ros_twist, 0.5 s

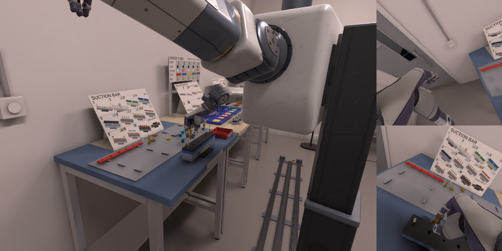R 445 -64 955, -4 24 -97, 98 19 0, 4, tips 15 34 125, 16 60 126, 7 45 62, -10 42 56, -22 42 51. L 353 353 1378, 0 0 -100, -88 -48 0, 96, tips 15 12 123, 21 -106 124, 4 -106 125, -13 -107 122, -28 -104 102. Base. Camera -115 624 1257, 62 -74 -28, -77 -64 1

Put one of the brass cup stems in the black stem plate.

right_twist: {linear: {x: -0.029, y: -0.002, z: -0.028}, angular: {x: 0.00, y: 0.00, z: 0.00}}
right_gripper: {position: 0.000}
right_thumb: {thumb_x: 0.000, thumb_y: 0.000, thumb_z: 0.000}
right_index: {index_x: 0.000, index_y: 0.000, index_z: 0.000}
right_middle: {middle_x: 0.000, middle_y: 0.000, middle_z: 0.000}
right_ring: {ring_x: 0.000, ring_y: 0.000, ring_z: 0.000}
right_little: {little_x: 0.000, little_y: 0.000, little_z: 0.000}
left_twist: {linear: {x: 0.000, y: 0.000, z: 0.000}, angular: {x: 0.00, y: 0.00, z: 0.00}}
left_gripper: {position: 0.096}
left_thumb: {thumb_x: 0.000, thumb_y: 0.000, thumb_z: 0.000}
left_index: {index_x: 0.000, index_y: 0.000, index_z: 0.000}
left_middle: {middle_x: 0.000, middle_y: 0.000, middle_z: 0.000}
left_ring: {ring_x: 0.000, ring_y: 0.000, ring_z: 0.000}
left_little: {little_x: 0.000, little_y: 0.000, little_z: 0.000}
cmd_vel: {linear: {x: 0.000, y: 0.000}, angular: {z: 0.000}}
